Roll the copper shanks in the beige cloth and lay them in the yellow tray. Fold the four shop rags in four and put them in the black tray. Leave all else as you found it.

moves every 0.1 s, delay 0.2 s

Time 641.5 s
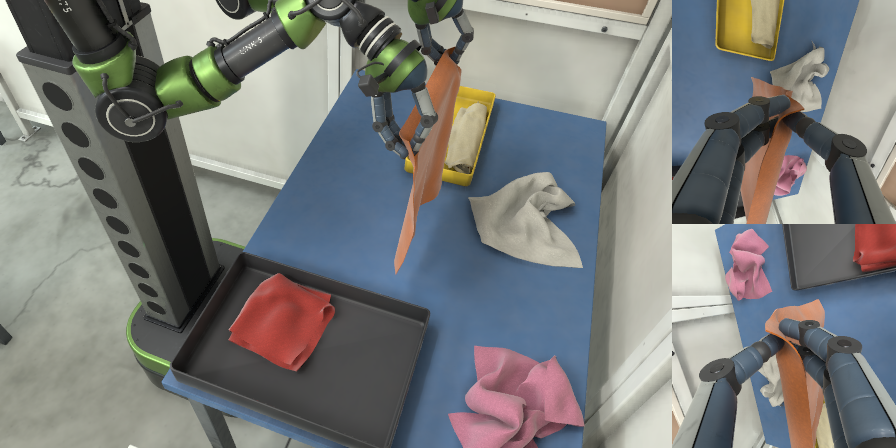C549 R528632405522590463416537540000t500493645i512504647m488502647e422623422 L552632466539592505590463478000t500506645i512497646m488497647e454624517

R498505500 L498505501
R497511500501500499500 L498511500499501500500
R496520500 L496519500
R495526499 L495525500498501500500
R493529500501499499500 L493528501
R492529501502499499500 L492529501498500500500
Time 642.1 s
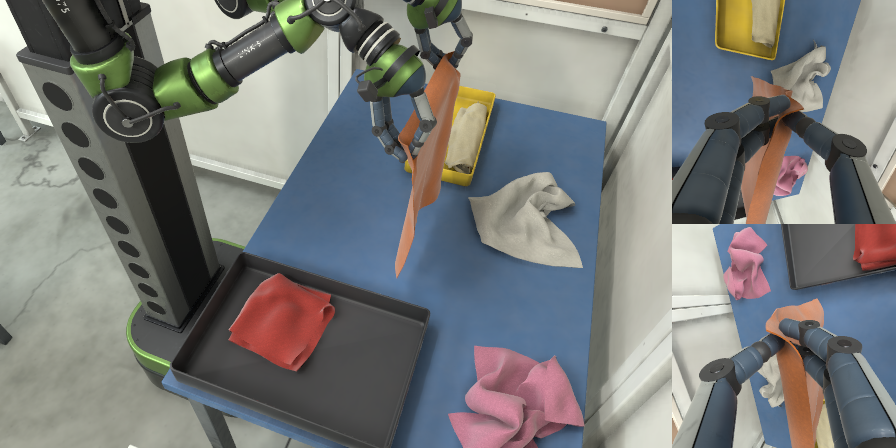C549 R527635405522590463416537540000t500493645i512504647m488502647e420623422 L552635466539592504590463477000t500506645i512497646m488497647e453624518

R489529502 L490528502498500500500
R488527503502500499500 L488527503
R486527504 L486526504499500501500
R485525505501500500500 L484525505
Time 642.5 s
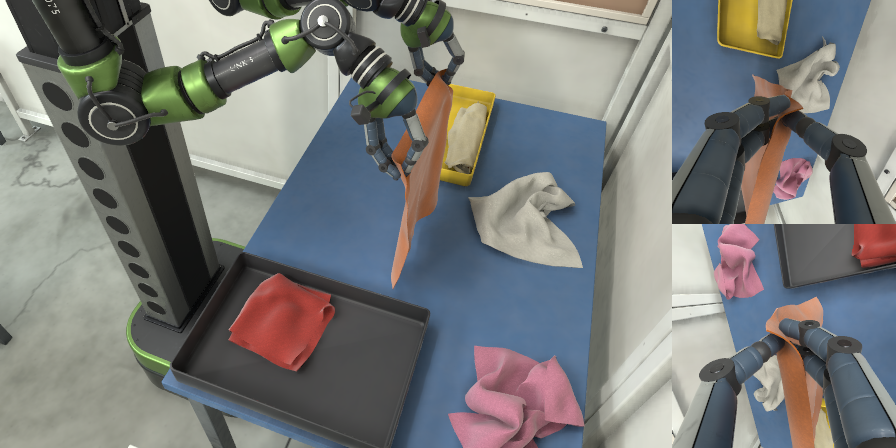C549 R525644406523591465416537540000t500493645i512504647m488502647e415624421 L550644466539592502590463478000t500506645i512497646m488497647e449624522

R482524506501500501500 L482524506500500502500
R480522507 L480523507
R478522509501500502500 L478521509500500502500
R477520509501500502500 L477520509500500502500
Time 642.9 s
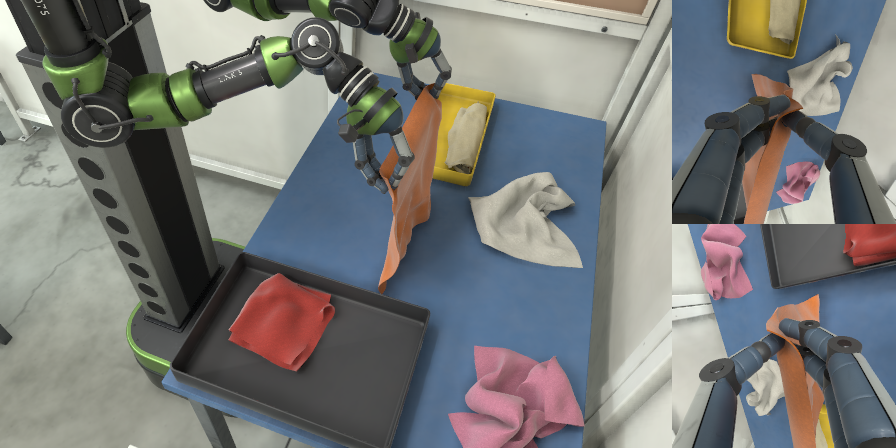C549 R521653407523591466416537540000t500493645i512504647m488502647e409624421 L545653467538593501590463478000t500506645i512497646m488497647e444624526

R476519510501500502500 L475519510500500502500
R475518510501500502500 L475518510501500502500
R474518510501500502500 L474518511501500502500
R473518510501500502500 L474518511500500502500
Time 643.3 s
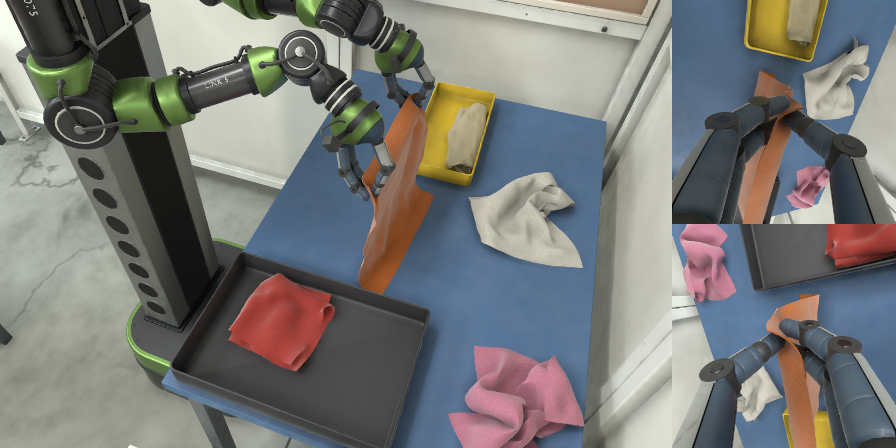C549 R514660410522592467416535541000t500493645i512504647m488502647e402624420 L538660470536593502591465478000t500506645i512497646m488497647e439624531

R473518510501500502500 L474517511500500502500
R473518510501500502500 L474517511500500503500
R473517511501500503500 L473517511501500503500
R473516511502500504500 L473516511501500504500
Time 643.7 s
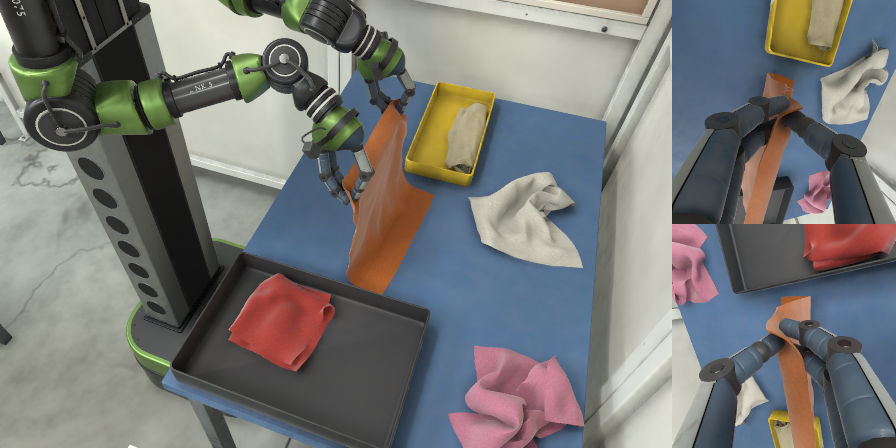C549 R505666413520593468415532541000t500493645i512504647m488502647e396624418 L530666474534594502592467478000t500506645i512497646m488497647e433622537

R473516511502500504500 L473516511501500504500
R473516511502500504500 L473516511501500505500
R473516510502500504500 L473516510501500504500
R472516510502500504500 L473515511501500504500
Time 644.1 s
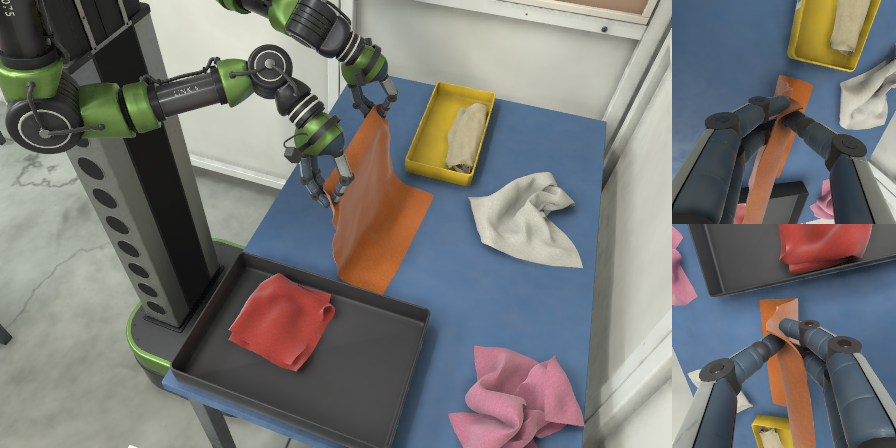C549 R497672417516594469414529542000t500493645i512504647m488502647e390623415 L522671477530595503593471477000t500506645i512497646m488497647e429620542

R473515511502500504500 L473515511501500504500
R472515511502500504500 L472515511501500505500
R473515511502500504500 L473515511501500505500
R473515510502500504500 L473515511501500505500
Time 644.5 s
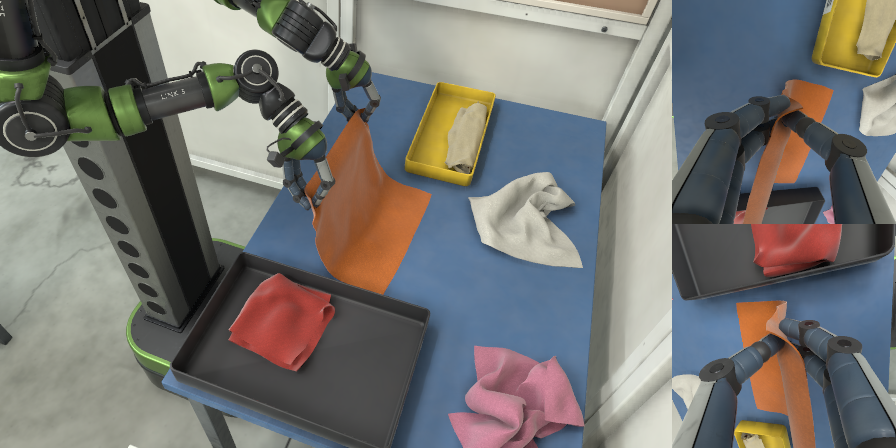C549 R488677420512595471413524542000t500493645i512504647m488502647e386622412 L513677481526597504594476477000t500506645i512497646m488497647e426618548

R477513509502500504500 L477513510
R481510507 L482510508501500503500
L489506505
R494503502 L494503502
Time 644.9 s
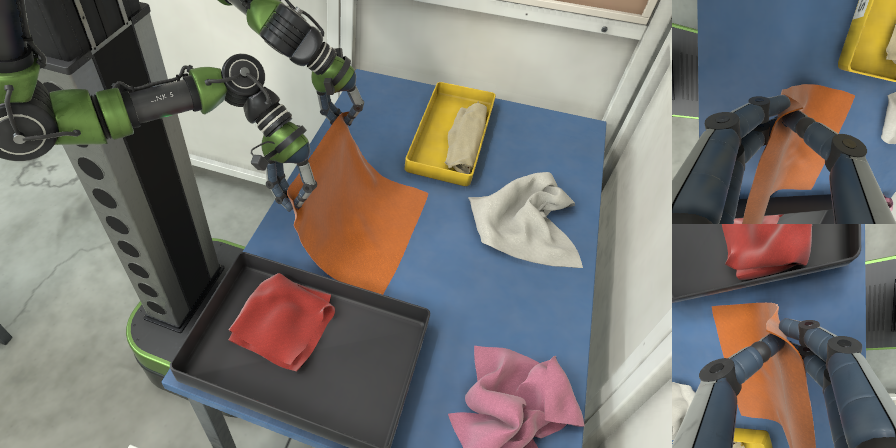C549 R480682424508596473412520543000t500493645i512504647m488502647e383621409 L504682484521598505595481477000t500506645i512497646m488497647e425616553

hold
hold
hold
hold
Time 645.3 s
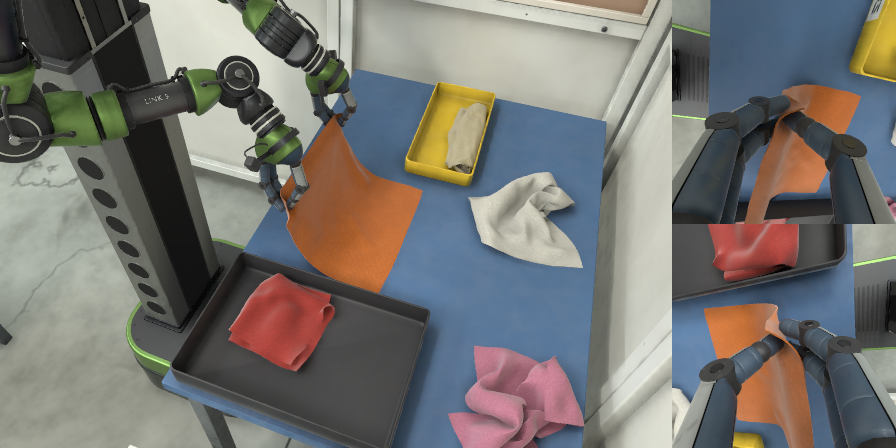C549 R477684425507596474411518543000t500493645i512504647m488502647e382620407 L502683485519598506596482477000t500506645i512497646m488497647e424616555

hold
hold
L500500500
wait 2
R504500498501500502500 L504501497500500502500
R509502495502500504500 L510502495501500504500
R516503492503500507500 L517504491502500507500
R522505489504500509500 L523505488502500509500
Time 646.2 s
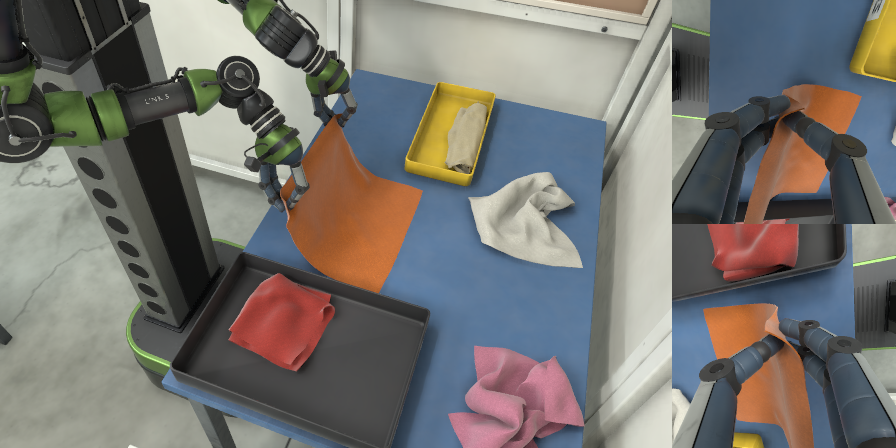C549 R477684425507596474411518543000t500493645i512504647m488502647e382620408 L502683485519598506596483477000t500506645i512497646m488497647e425616554

R526506487505500510500 L527506486503500511500
R528507486505500510500 L529507485503500511500
R528508486505500510500 L529508485503500511500
R528509487505500511500 L529509486503500511500
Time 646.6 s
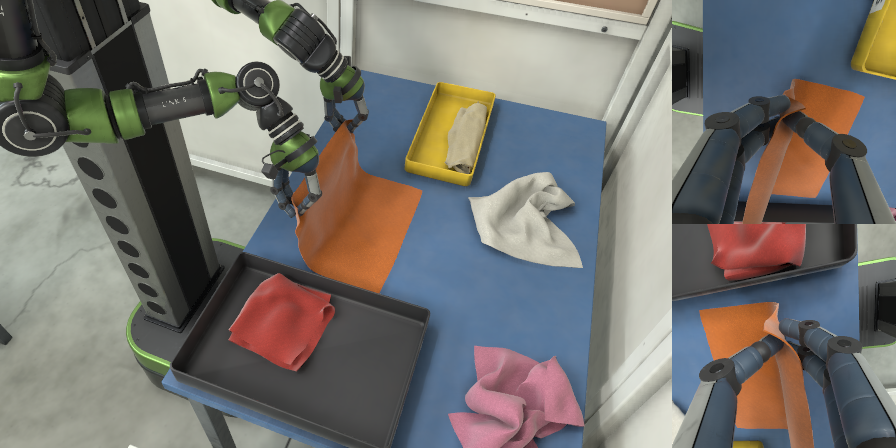C549 R483685422498598478410508543000t500493645i512504647m488502647e387622414 L508685482510599508597492476000t500506645i512497646m488497647e428620544

R527510487505500511500 L528511486503500512500
R527511487505500511500 L528512487502500512500
R527513486505500510500 L527513487502500511500
R526514487505500510500 L526513487502500511500
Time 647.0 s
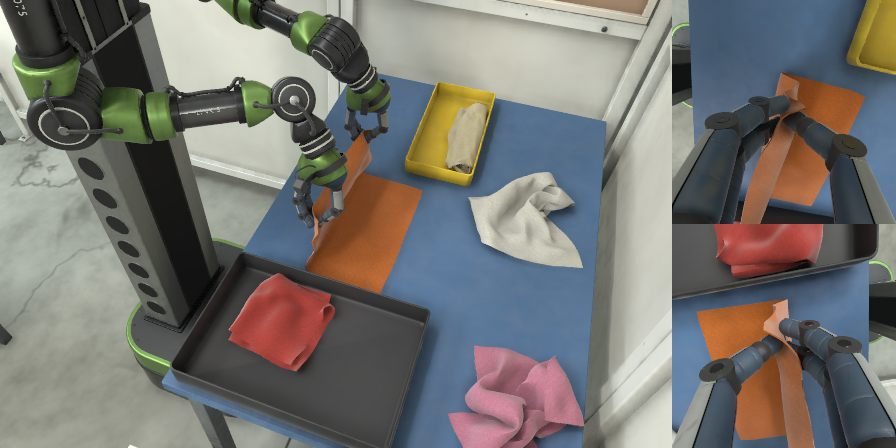C549 R492688418485598484410494544000t500493645i512504647m488502646e400624419 L517688477497599512597506476000t500506645i512497646m488497647e438623532

R525515487505500509500 L525514487502500510500
R524516488504500508500 L525516488502500509500
R524518488503500507500 L524518489502500508500
R523519489503500506500 L523519490502500507500
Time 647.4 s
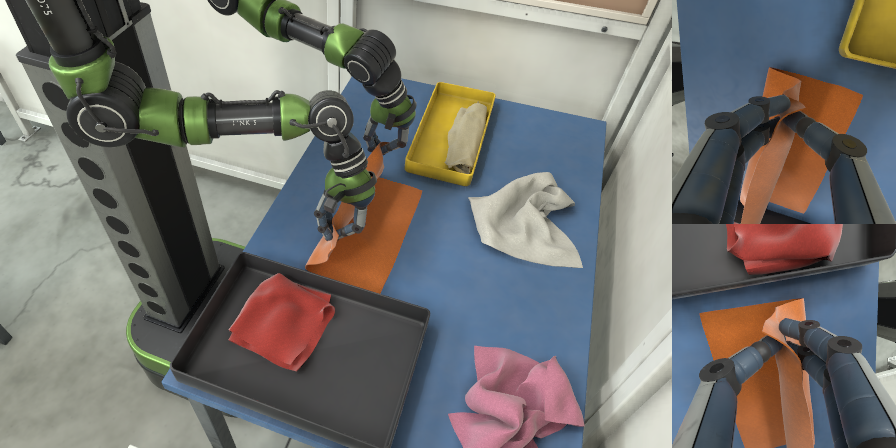C549 R500693413474596490412480543000t500493645i512504647m488502646e414624421 L526693473484598514595519477000t500506645i512497646m488497647e450624521

R522521490503500506500 L522520490502500506500
R521522491503500506500 L521522491501500506500
R519523491503500506500 L519523492501500506500
R518524492503500505500 L518524492501500505500
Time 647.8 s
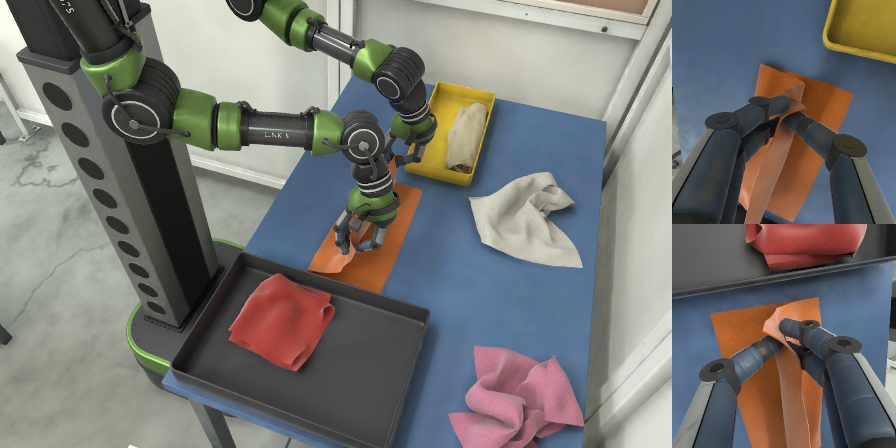C549 R508700410466594493414472542000t500493645i512504647m488502646e428622420 L534700469475595517593528477000t500506645i512497646m488497647e462623513

R516525493502500504500 L516525493501500504500
R514526494502500503500 L514526494501500503500
R511523495 L511523495500500503500
R507518497501500501500 L508518497
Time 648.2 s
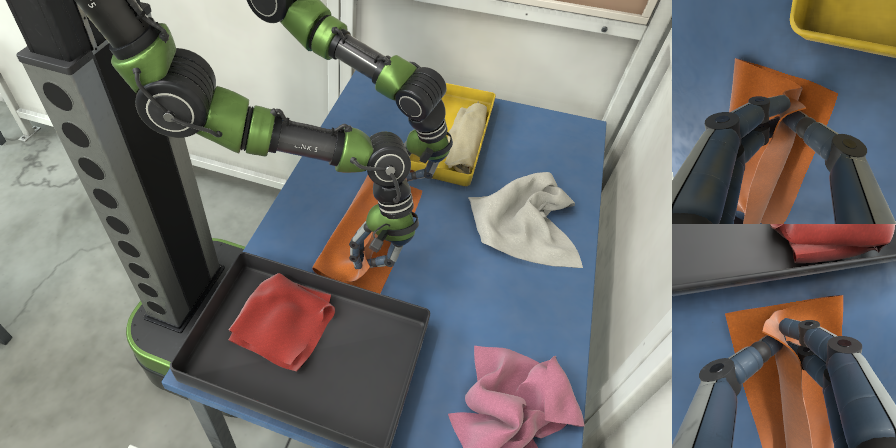C549 R514708407460591496416464541000t500493645i512504647m488502646e442617419 L540708466469593518591535478000t500506645i512497646m488497647e474619505

R504510498 L504510498500500501500
L501505500
R499501500
hold
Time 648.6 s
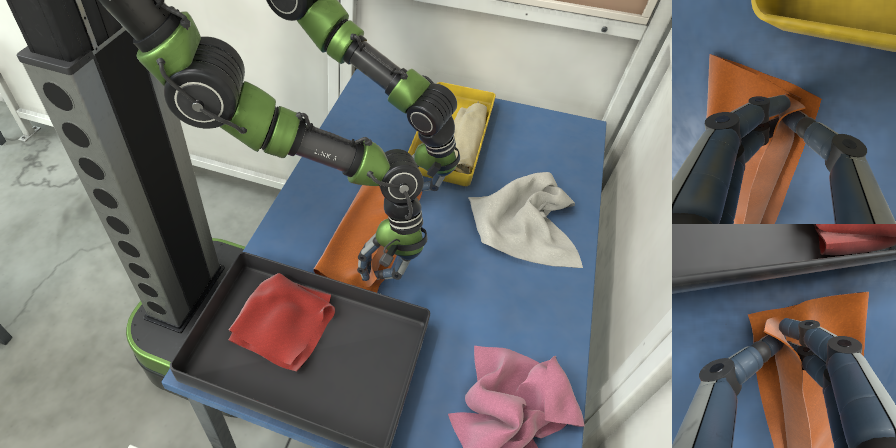C549 R518714406458591498417462540000t500493645i512504647m488502646e452612418 L543715465466592519590538478000t500506645i512497646m488497647e482615500

hold
hold
hold
hold
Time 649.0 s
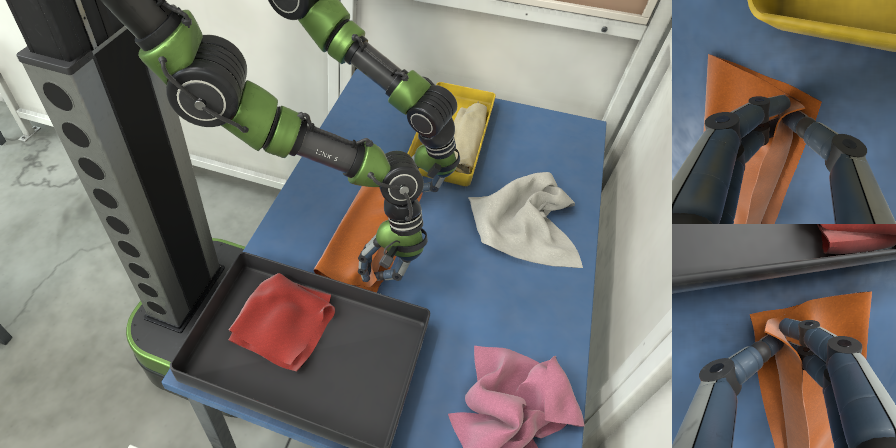C549 R518715406458591498417462540000t500493645i512504647m488502646e453612418 L543715465466592519590538478000t500506645i512497646m488497647e483615500

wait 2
Rt500521489i500482491m500485492 Lt500479488i500514493m500518491
Rt500509494i500494495m500496496 L499498500500500499500t500491494i500503497m500506495
R499498500499499499500t500492499i500510499m500511500 Lt500508499i500488500m500490498
Rt500485500i500516499m500518500 L499498500500500498500t500514500i500481501m500488499
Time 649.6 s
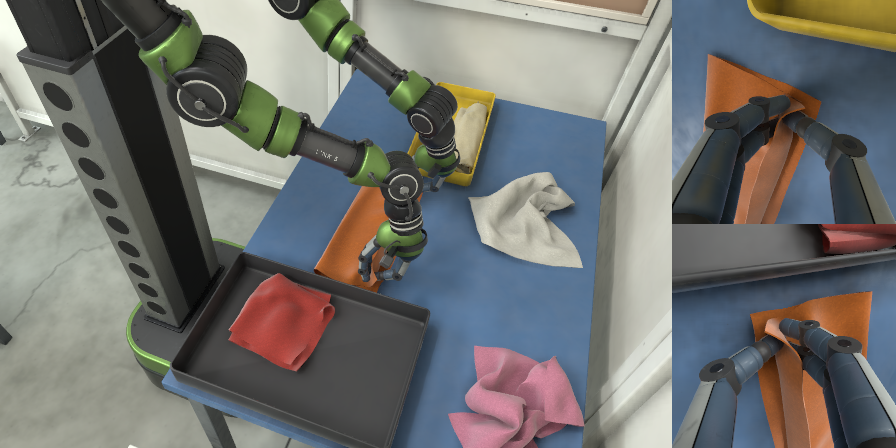C549 R518715406458591498417462540000t500493645i512504647m488502646e453612418 L543715465466592519590537478000t500506646i512497646m488497647e483615500

Rt500482501i500518500m500521501 L500497500t500518501i500481501m500481500
R499498500499500498500t500489502i500512501m500513501 L499497500499500498500t500512501i500489501m500486501
R499498500t500496501i500505501 Lt500505500m500492500
R499498500m500501500 L499498500m500498500
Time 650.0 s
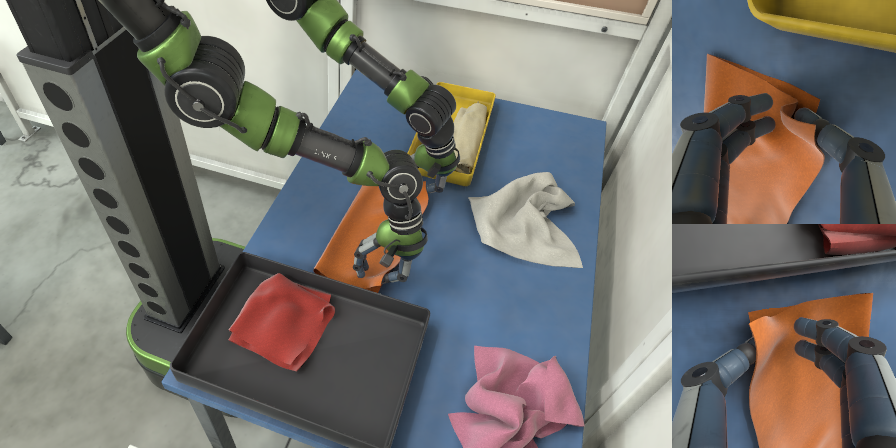C549 R518715405459591497416463540024t500478645i512520646m488520646e452612418 L544714465468593519591536478023t500521645i512479646m488482646e482615500

R499498500 L500498500500500499500
R500498500500500499500 L500498500500500499500
hold
hold
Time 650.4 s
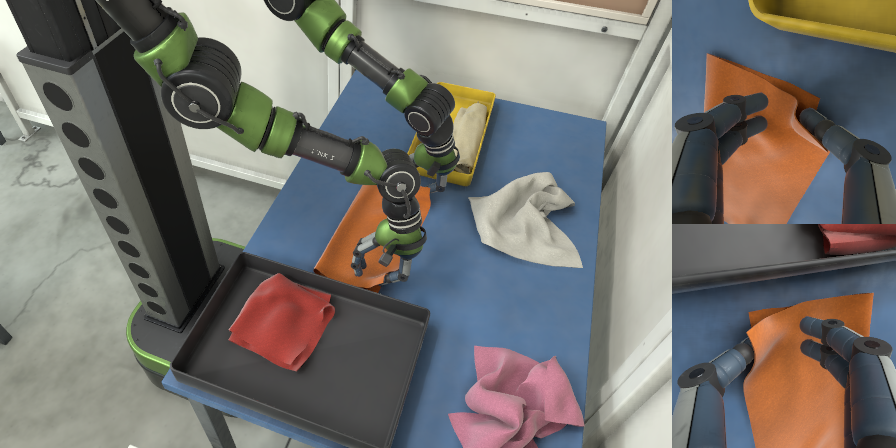C549 R518714405460592496416465540029t500476646i512523647m488522647e451613418 L544714465469593518591535478029t500523645i512477647m488478646e481616501

hold
R498499500
hold
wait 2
R501496499499500500500 L502496499
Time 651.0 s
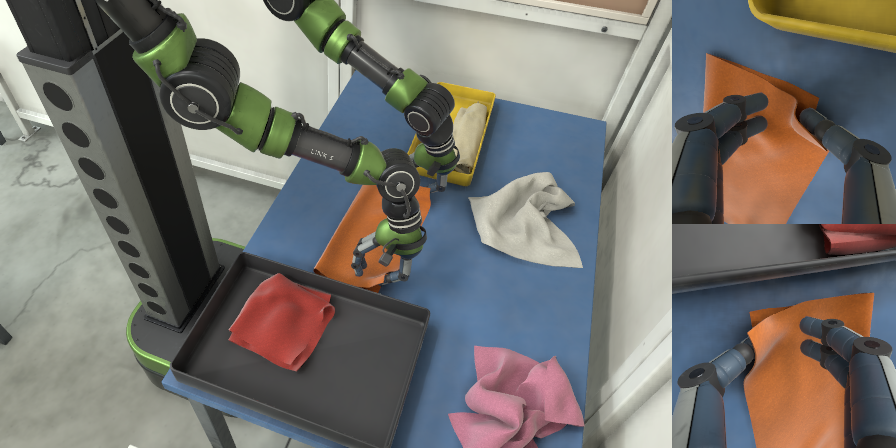C549 R518714405460592496415465540029t500476646i512523647m488522647e450614418 L544714465469593518591534478029t500523645i512477647m488478646e480616501

R505493498499500499500 L504494498500500499500
R510490496498500497500 L509490496499500497500
R513488495498500495500 L512489495499500495500
R513486496498500493500 L513487495498500494500
R510486498498500492500 L511486496498500493500
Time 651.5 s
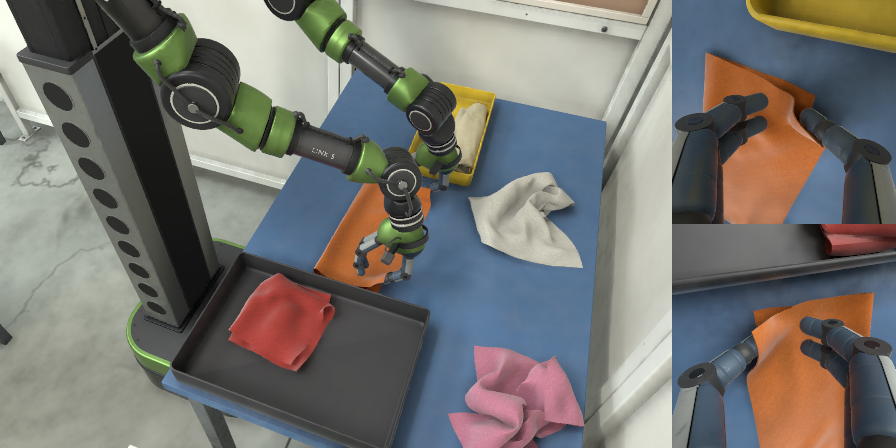C549 R520713405461592495415466541029t500476646i512523647m488522647e450613418 L545713464470594518592533478029t500523645i512477647m488478646e481616501

R504485502499500492500 L507484499496500493500
R499483506500500491500 L503483502496500493500
R496482509501500491500 L499481505495500493500
R494482510502500491500 L497480506495499493500
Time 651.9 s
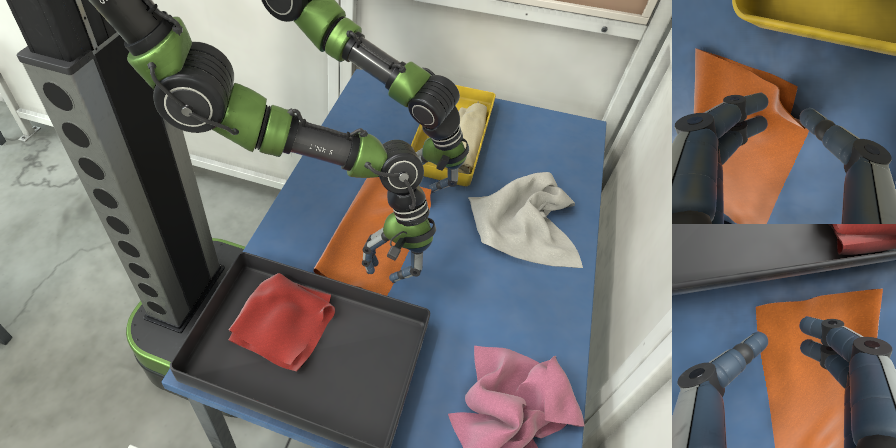C549 R524709404469595493413474541029t500476646i512523647m488522647e447615418 L550708463477596516594526477029t500523645i512477647m488478646e479617502

R494482511502500491500 L497480506494499493500
R494482511502499491500 L497480505494499494500
R494482510502499491500 L497480505495500494500
R494483510502500491500 L497481505495500494500
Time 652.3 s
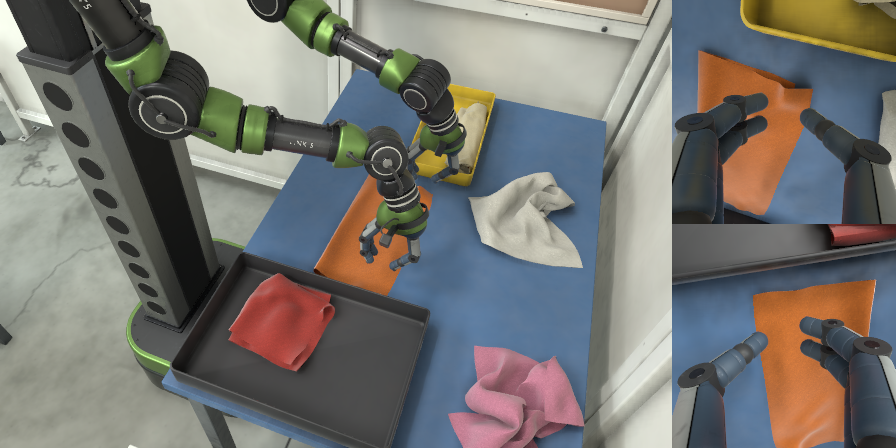C549 R523703407479598495410483541029t500476646i512523647m488522647e436620419 L550702464485598510596517476029t500523645i512477647m488478646e471620508

R495485508502500493500 L497484504496499494500
R496488507501500494500 L498487503496499495500
L499491502
hold
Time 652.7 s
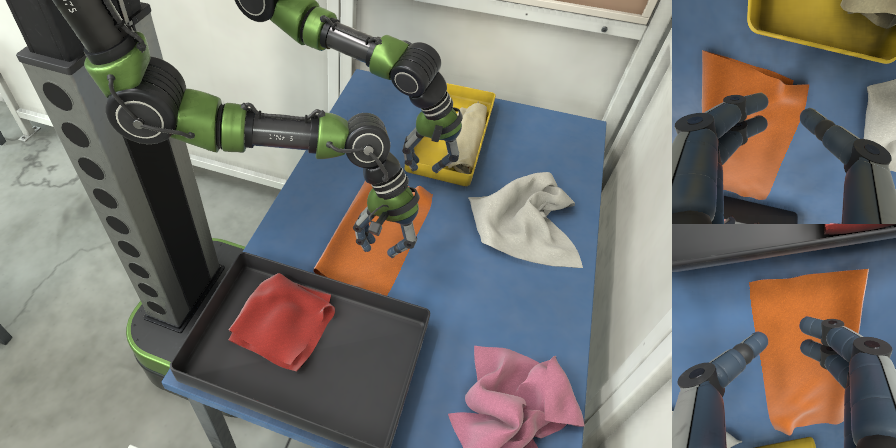C549 R521697410488599497409491540029t500476646i512523647m488522647e427622420 L549696465491600504597509476029t500523645i512477647m488478646e465622512

R499498501
hold
hold
hold
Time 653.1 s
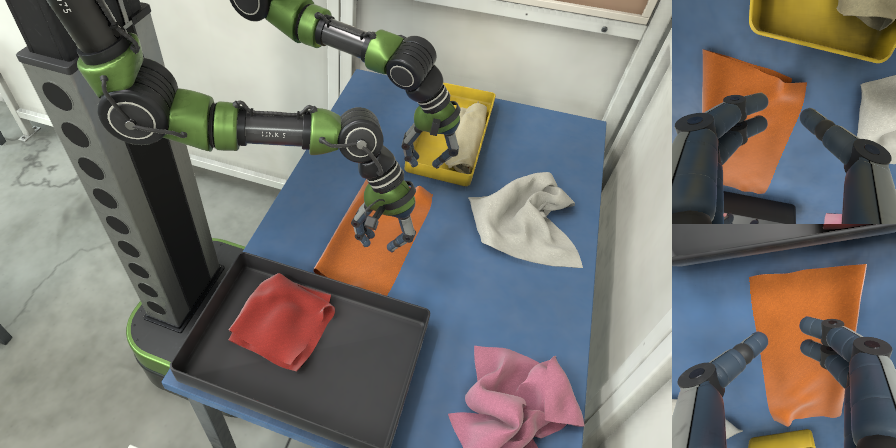C549 R521696411492600497409494540029t500476646i512523647m488522647e425623420 L549694466494600501597506476029t500523645i512477647m488478646e463623513

hold
hold
R499500500 L498499501
hold
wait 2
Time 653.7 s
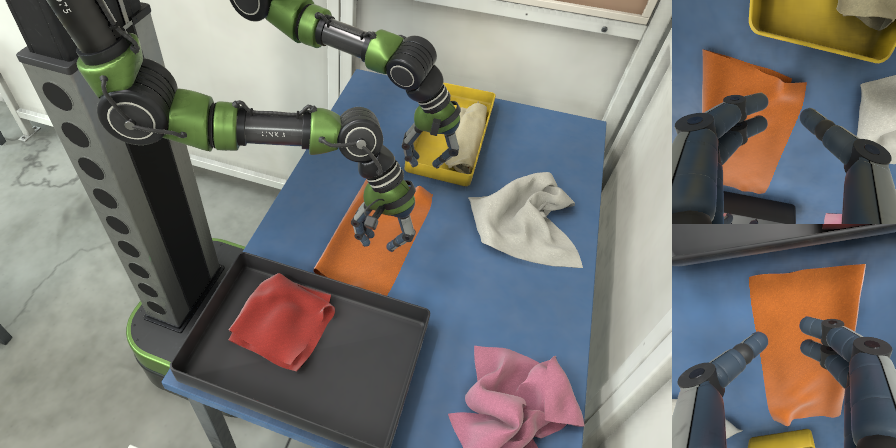C549 R521696411491600497409493540029t500476646i512523647m488522647e425623420 L549694466494600501597506476029t500523645i512477647m488478646e463623514

R497502503501499499500t500496500i500504500m500504500 L495497507499499499500
R496505507501497498500t500490500i500510500m500510500 L491494515498497498500
R493509512502495497500 L485489526495494497500
R490512516502494496500 L481485535494492496500
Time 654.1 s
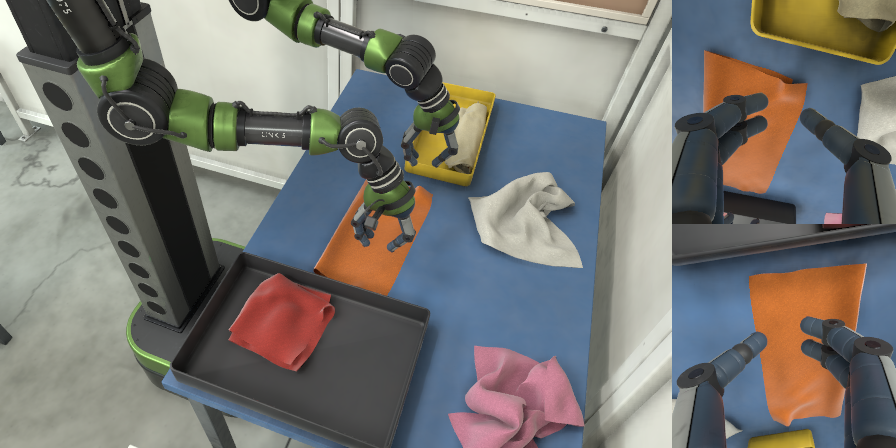C549 R521696411492600497408494540033t500474646i512524647m488524647e424623420 L549694467494600501597506477029t500523645i512477647m488478646e462623514

R489514517502493496500 L478483540493491495500
R489516517502493496500 L477483542493491494500
R490518516502493496500 L475484542493491494500
R491519514502494496500 L474485541493491495500
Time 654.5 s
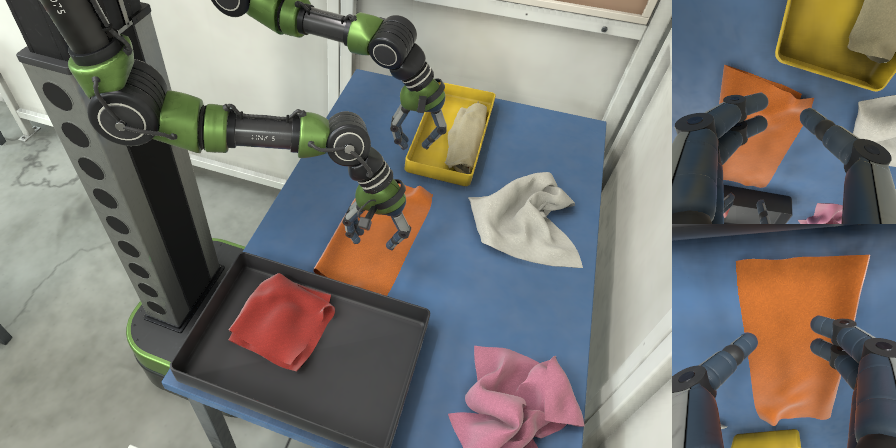C549 R518700416496600499406496533048t500467646i512532647m488532647e420623421 L543689478499600494599500485029t500523645i512477647m488478646e451624521

R492521512501495497500 L471488539495491497500
R492522511 L467491536497492499500
R493523509500497499500 L464494534499493500500
R494523507 L463496532500493500500
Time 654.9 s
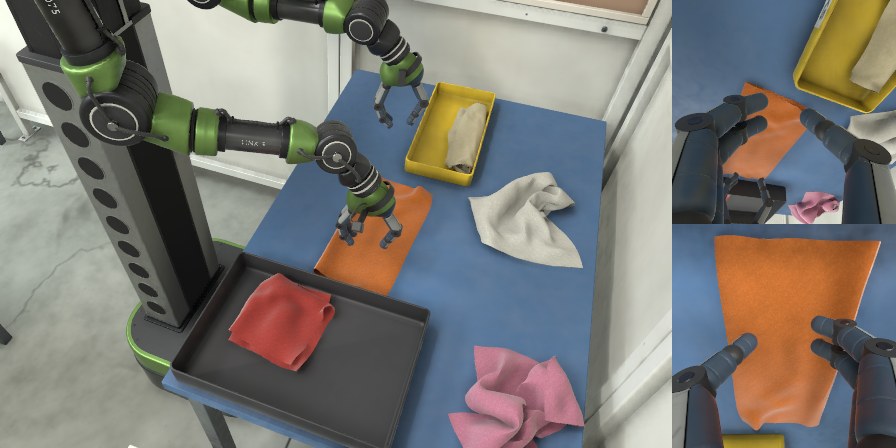C549 R516707421499600500404499527049t500466646i512532647m488532647e417624421 L535685491505599487600494495029t500523645i512477647m488478646e435623527

R496520505500498500500 L467497527500494501500
R497516504 L473497521500495501500
R497510502 L483498513
R498505501500499499500
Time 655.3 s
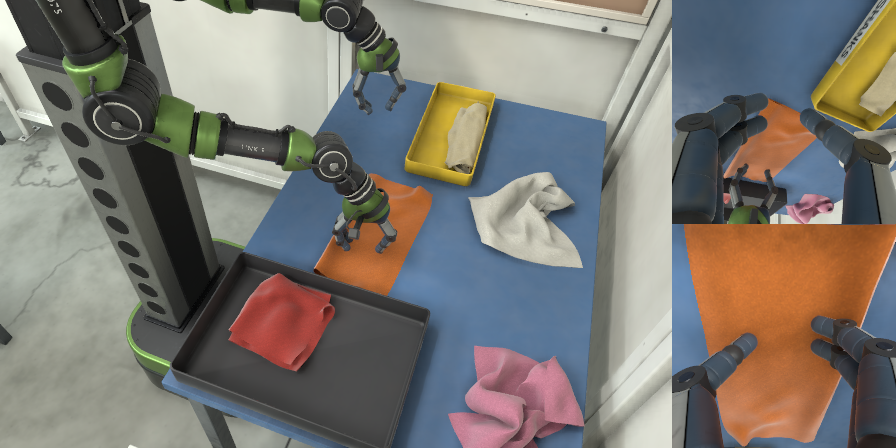C549 R514714423500600500403500525049t500466646i512532647m488532647e418624421 L524684501506599486600495503029t500523645i512477647m488478646e421620530

hold
hold
hold
hold
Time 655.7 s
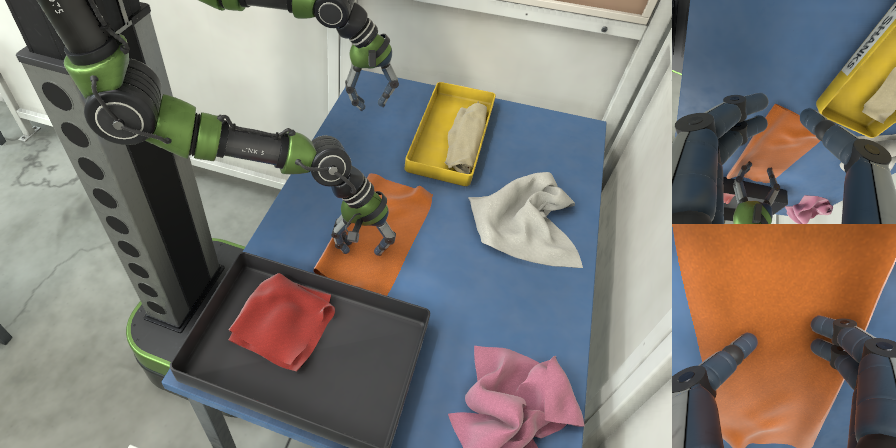C549 R514716424500600500403500524049t500466646i512532647m488532647e419624421 L521683503505599486600495505029t500523645i512477647m488478646e417619530

R499500500
R499501500
R499502500
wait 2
R499500500
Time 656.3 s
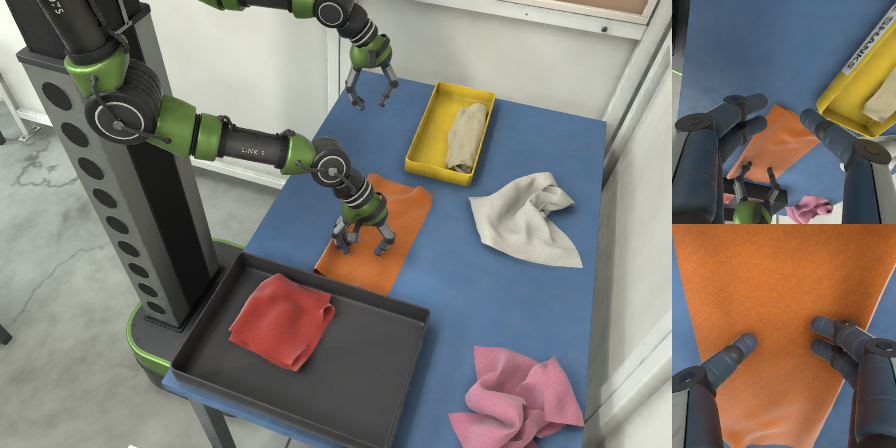C549 R514717424500600500403500524049t500466646i512532647m488532647e419624421 L521683503505599486600495505029t500523645i512477647m488478646e417619530

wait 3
R498500501500501500500
R496500502500503500500
R493501503500506500500
R490501505500509500500i500500499
R487501506500511500500
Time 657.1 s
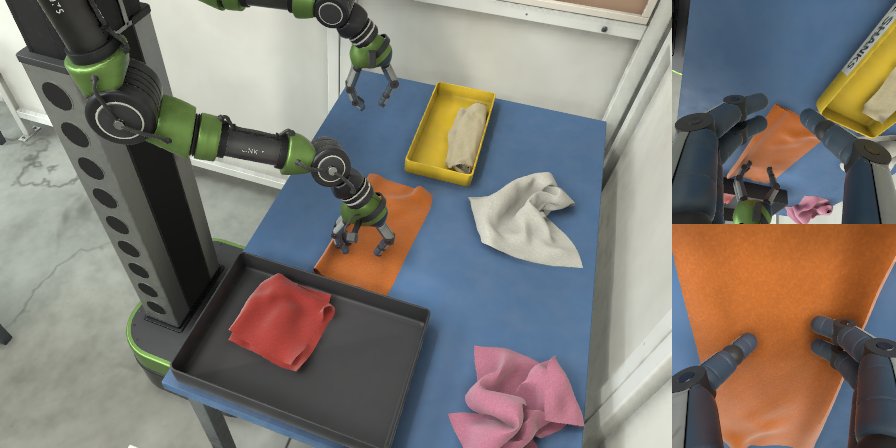C549 R514717424500600500403500525049t500466646i512532647m488532647e419624421 L521683503505599486600495505029t500523645i512477647m488478646e417619530

R486501507500513500500
R485501508500513500500t500501499
R485501508500513501500i500500501
R486501507500513501500
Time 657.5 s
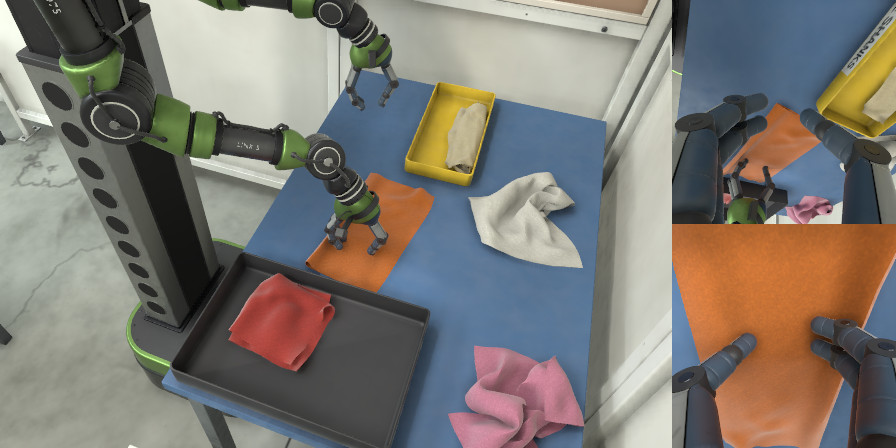C549 R510717426500600500407500537049t500466646i512532646m488532646e417624422 L521683503505599486600495505029t500523645i512477647m488478646e417619530

R486501507500513500500
R487501507500513500500
R487501508500513500500i500502500
R488501507500513500500t500500501m500501501
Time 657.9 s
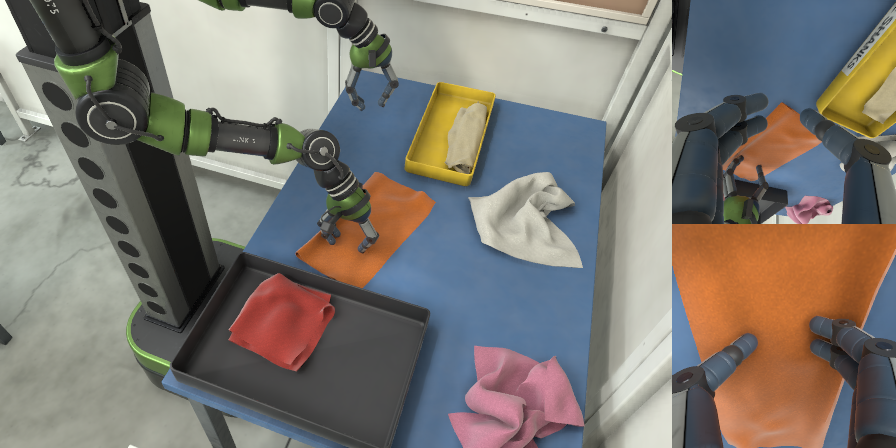C549 R506717428500600500413500550047t500467645i512531646m488532646e414624422 L521683503505599486600495505029t500523645i512477647m488478646e417619530

R489501507500514500500
R490501507500514500500i500502501m500502501
R490501507500513500500
R491501507500513500500t500501500
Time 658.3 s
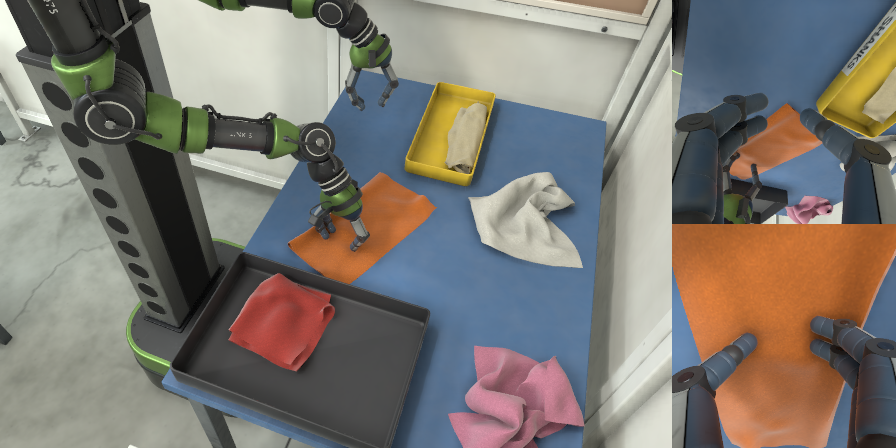C549 R503717431500600500422500562048t500466646i512532646m488531647e413624422 L521683503505599486600495505029t500523645i512477647m488478646e417619530

R492501507500513501500
R493501507500513501500i500502500m500502500
R493501507500513500500
R494501507500513500500
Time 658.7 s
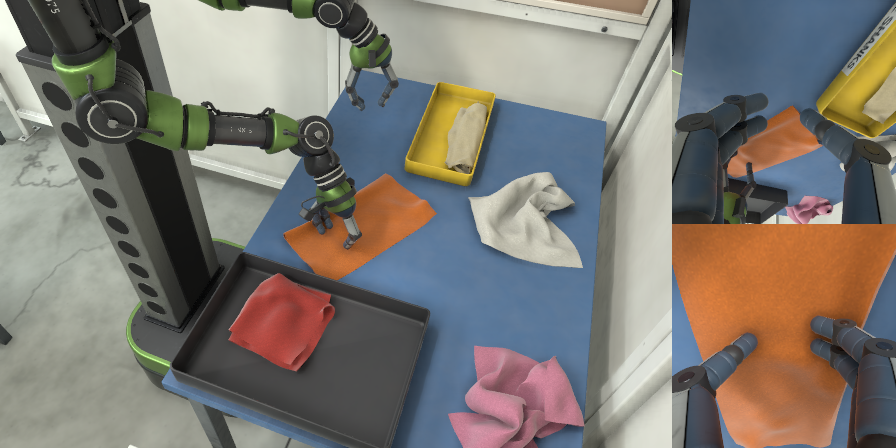C549 R500717433500600500432500573048t500467646i512532647m488532647e413624422 L521683503505599486600495505029t500523645i512477647m488478646e417619530

R494501507500513500500
R494501507500513500500
R493501507500513500500
R493501507500514501500
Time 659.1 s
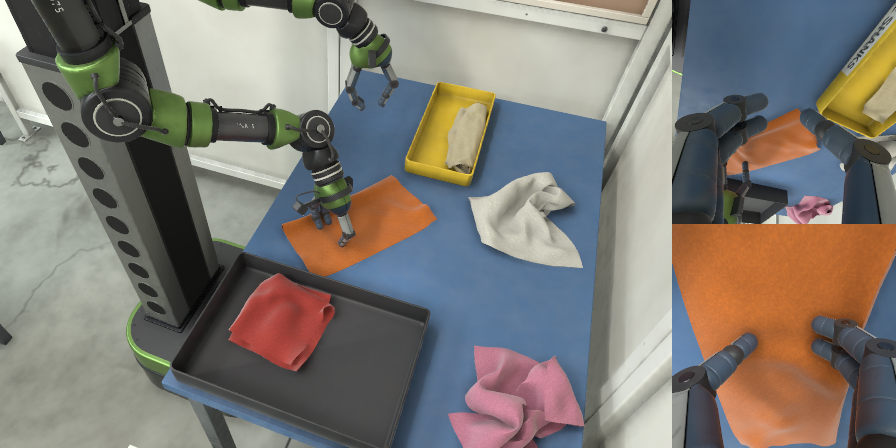C549 R499717435500600500443500582049t500467646i512533647m488533647e415624423 L521683503505599486600495505029t500523645i512477647m488478646e417619530

R493501507500514501500
R494501507500513501500
R494501507500513500500
R494501507500513500500i500500501
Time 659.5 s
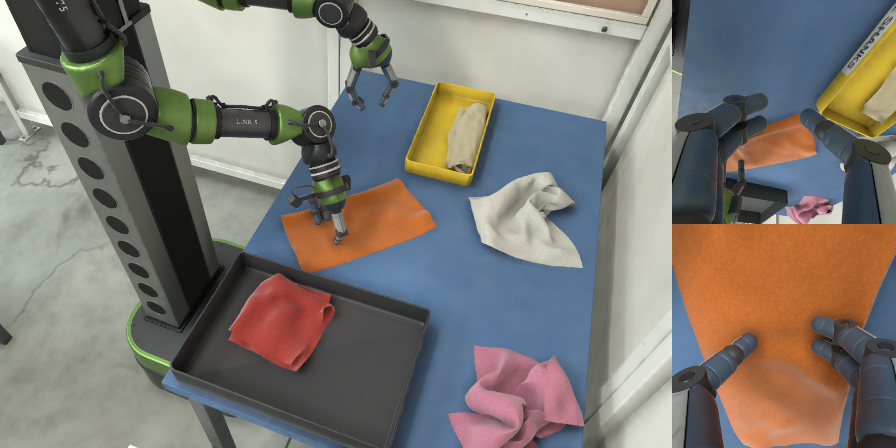C549 R497717437500600500456500590049t500467646i512533647m488533647e416624424 L521683503505599486600495505029t500523645i512477647m488478646e417619530

R493501507500513500500
R493501507500513500500
R493501507500513500500i500501500
R493501507500514501500i500502500m500501500
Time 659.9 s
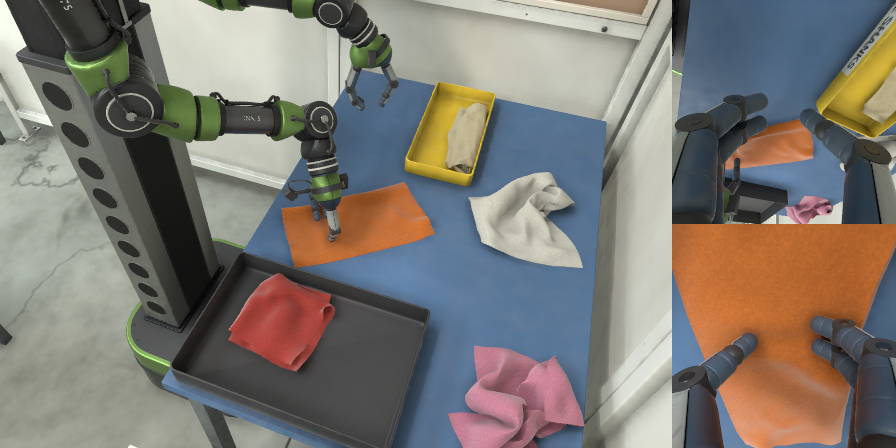C549 R495717440501600500469500595048t500467646i512531647m488533647e418624425 L521683503505599486600495505029t500523645i512477647m488478646e417619530

R493501507500514501500m500500499
R494501508500513501500t500500499i500503500m500500499
R494501508500513500500m500501500
R493501508500513500500t500499500m500500501
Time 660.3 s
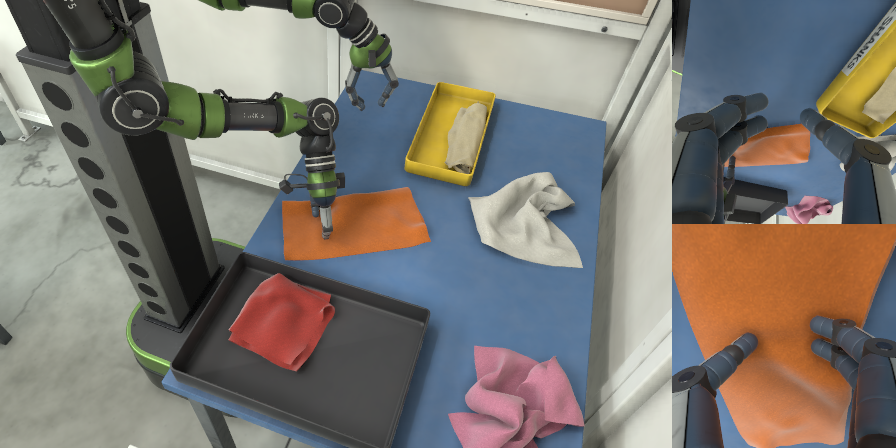C549 R493717442500600500484500599048t500467646i512532647m488532646e420623426 L521683503505599486600495505029t500523645i512477647m488478646e417619530

R493501508501513500500t500499500
R493501508500513500500
R493501508500513500500
R493501509500513500500i500502501
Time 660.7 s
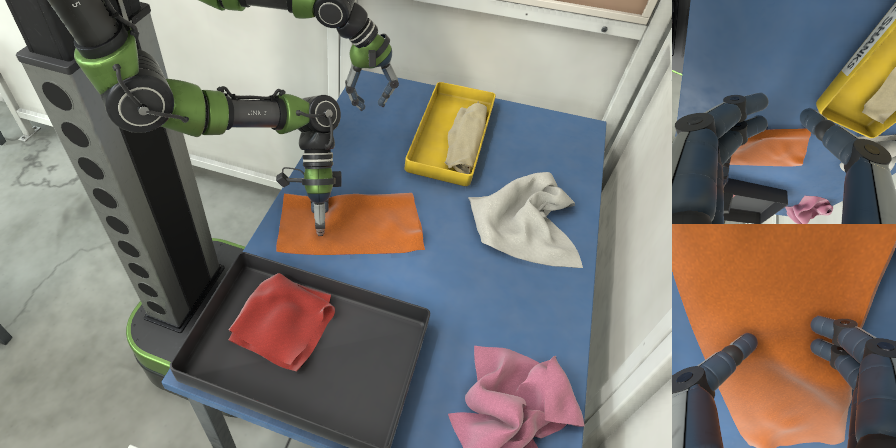C549 R492717444500600500498500600048t500467645i512532646m488532646e421623428 L521683503505599486600495505029t500523645i512477647m488478646e417619530

R492501509500513501500t500500501
R492501509500513501500
R492501508500513501500
R492501508500513500500m500501500
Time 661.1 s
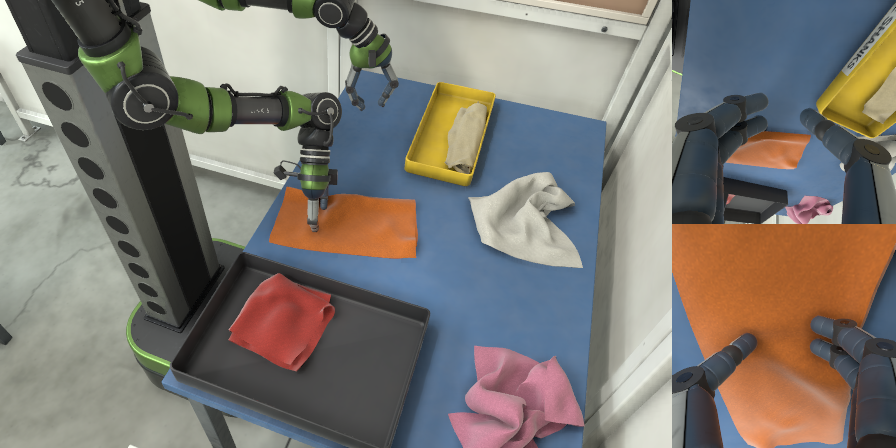C549 R490717447501600500513500599048t500466645i512532647m488532647e423623429 L521683503505599486600495505029t500523645i512477647m488478646e417619530

R493501509500513500500
R492501509500513500500
R490501510501514500500m500501500
R487501510501513500500
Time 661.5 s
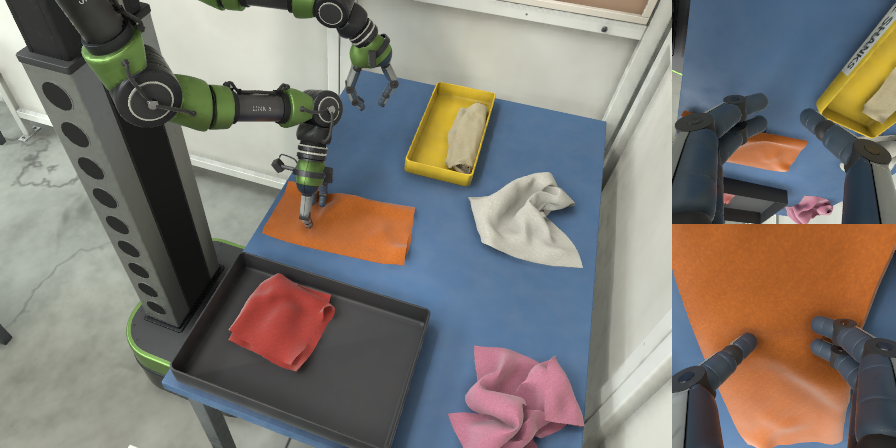C549 R488717450501600500527500596049t500466646i512532647m488532647e424622430 L521683503505599486600495505029t500523645i512477647m488478646e417619530

R484501511501511501500
R480501512500509501500
R476501513500506501500
R476501512500505500500
